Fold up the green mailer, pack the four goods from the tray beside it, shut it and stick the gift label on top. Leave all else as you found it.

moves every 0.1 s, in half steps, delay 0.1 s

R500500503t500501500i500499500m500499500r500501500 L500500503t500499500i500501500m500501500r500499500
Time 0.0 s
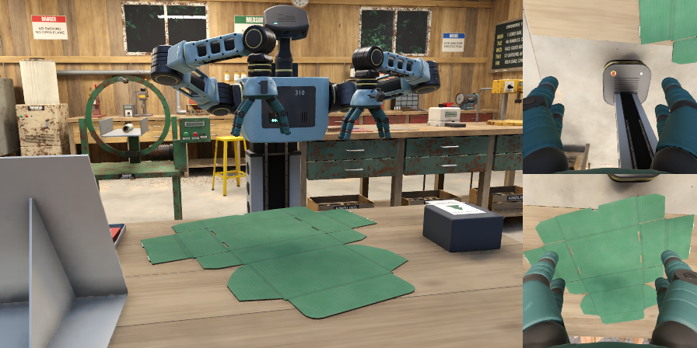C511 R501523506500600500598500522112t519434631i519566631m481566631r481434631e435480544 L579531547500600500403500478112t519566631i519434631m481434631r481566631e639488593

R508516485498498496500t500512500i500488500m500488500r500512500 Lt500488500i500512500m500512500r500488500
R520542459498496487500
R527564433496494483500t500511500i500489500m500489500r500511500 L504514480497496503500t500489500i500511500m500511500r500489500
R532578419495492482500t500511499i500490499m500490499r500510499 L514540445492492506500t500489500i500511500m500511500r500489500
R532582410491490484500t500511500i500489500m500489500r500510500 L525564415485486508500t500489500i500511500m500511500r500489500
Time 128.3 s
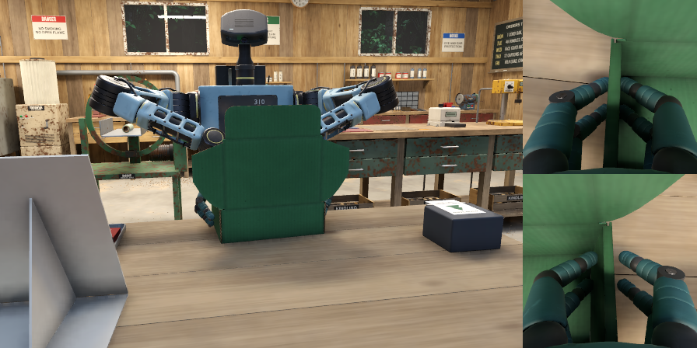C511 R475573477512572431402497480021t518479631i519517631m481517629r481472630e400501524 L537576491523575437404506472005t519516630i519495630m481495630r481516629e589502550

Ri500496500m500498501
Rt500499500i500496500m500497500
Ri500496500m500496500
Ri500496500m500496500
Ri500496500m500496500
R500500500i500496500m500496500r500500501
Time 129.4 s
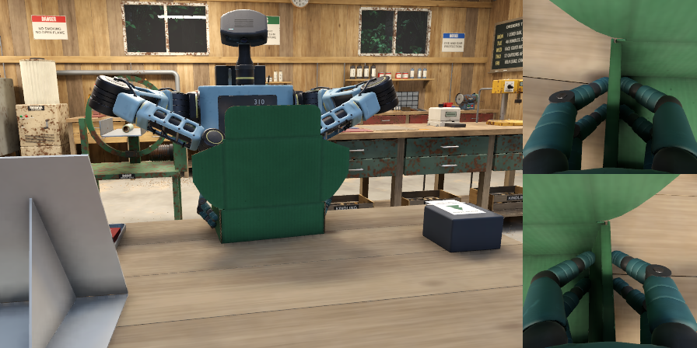C511 R475573476511572432402497480015t518477631i519508632m481509631r481469632e400501524 L537576491523575437404506472005t519516630i519495630m481495630r481516629e589502550

Rt500501500i500496499m500498499r500504499
Rt500505499i500490496m500493497r500510498
Rt500509497i500485493m500488493r500516496
Rt500510497i500485493m500487493r500516496
hold
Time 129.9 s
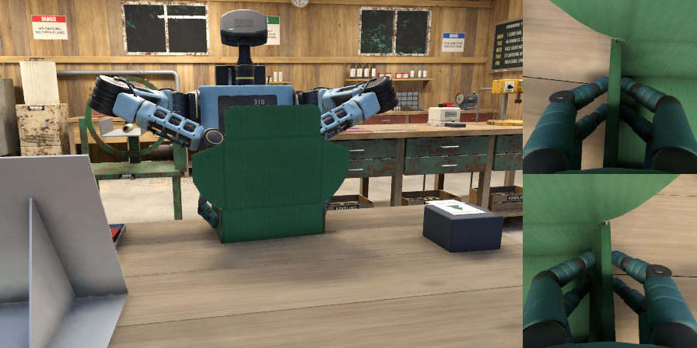C511 R475573476511572432402497480012t518478630i519507631m481506630r481471631e400501524 L537576491523575437404506472005t519516630i519495630m481495630r481516629e589502550

R501502501t500508498
R501506501
Rr500513497
hold
hold
R500500500500500500500
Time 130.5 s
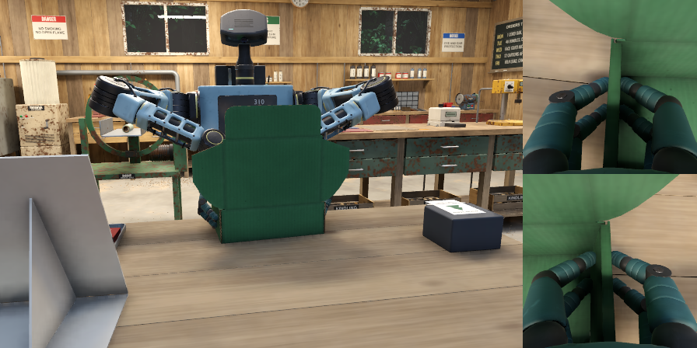C511 R475573476512572431402497480011t518479630i519506631m481506630r481472631e400501524 L537576491523575437404506472005t519516630i519495630m481495630r481516629e589502550

Li499511495m499511495r499493498
Li499511495m499511495r499493498
Li499511495m499511495r499493498
Li499511494m499511494r499493497
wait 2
Li499511494m499511494r499493497
Rt500506498i500490495m500492496r500509498 Li499511494m499511495r499493498
Rt500502500i500497499m500498499r500503500 Li499511494m499511495r499493498
Rt500499500i500501500m500501500r500499500 Li499511494m499511495r499493498
Rt500497500i500503500m500503500r500497500 Li499511494m499511494r499493497
R500500500t500494500i500506500m500506500r500495500 Li499511494m499511494r499493497
Rt500489500i500524499m500523500r500490500 Li499511494m499511494r499493497
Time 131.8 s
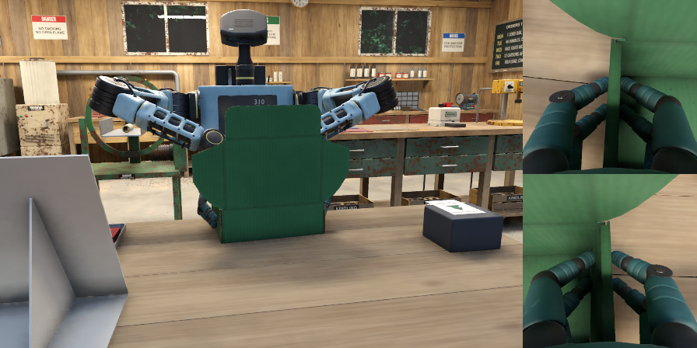C511 R475573476512572431402497480015t518477630i519508631m481508630r481470631e400501524 L537576491523575437404506472005t519516630i519495630m481495630r481516629e589502550

Ri500521500m500520501r500490500 Li499511494m499511494r499493497
Rt500498501i500515500r500491500 Li499511494m499511494r499493497
R501500501t500503501 Li499511494m499511495r499493498
R504500501500496497500m500502500 Li499511494m499511495r499493498
R507502504501494496500t500502500 Li499511494m499511495r499493498
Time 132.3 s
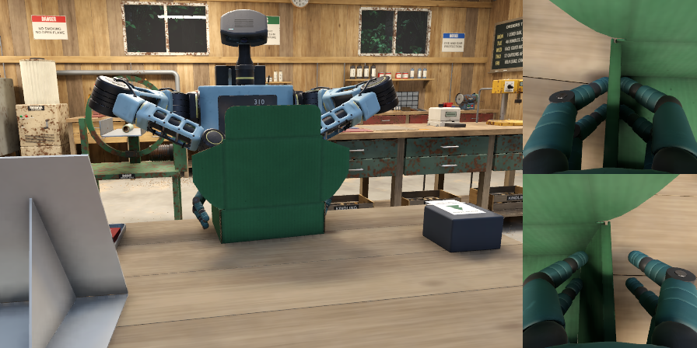C511 R475573476512572431402497480043t518469631i519529631m481528631r481457631e400501524 L537576491523575437404506472005t519516630i519495630m481495630r481516629e589502550

R506502502501494496500t500503499i500494499m500494499r500506500 Li499511494m499511494r499493497
Rt500506499i500488498m500488498r500513500 Li499511494m499511494r499493497
Rt500509498i500484496m500484496r500518499 Li499511494m499511494r499493497
Ri500489497m500489497r500515499 Li499511494m499511494r499493498
Rt500505499i500495499m500494499r500509499 Li499511495m499511495r499493498
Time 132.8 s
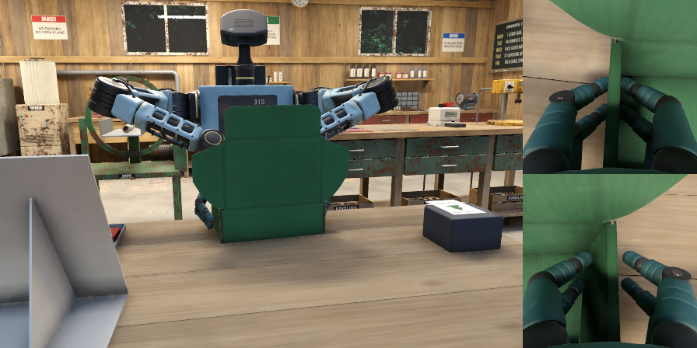C511 R476573476515572432403500478027t518476630i519520629m481519629r481464631e399501524 L537576491523575437404506472005t519516630i519495630m481495630r481516629e589502550

Rt500502501i500501502m500500502r500503500 Li499511495m499511495r499493498
Li499511494m499510494r499493497
Rr500501500 Li499511494m499511494r499493497
R499504501509500505500 Li499511494m499511494r499493497
R499512504520500510500m500501501 Li499511494m499511495r499493498
R499518507532500515500r500501500 Li499511494m499511495r499493498
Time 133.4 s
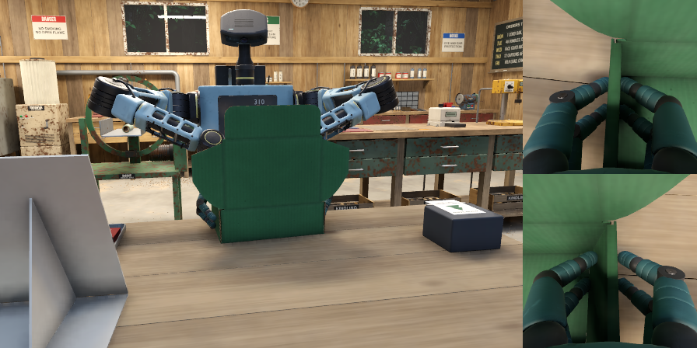C511 R476573477515572433403499477021t518479631i519517630m481515630r481469631e399501524 L537576491523575437404506472005t519516630i519495630m481495630r481516629e589502550

R498524509538500518500i500501500m500501500 Li499511494m499511495r499493498
R499518507532500515500m500501500r500499500 Li499511494m499511494r499493497
R500512506t500491500i500512501m500513500r500501500 Li499511494m499511494r498493497
R499506504510500504500t500490500 Li498511494m498510494r498493497
Rt500490500 Li498511495m498510495r498493498
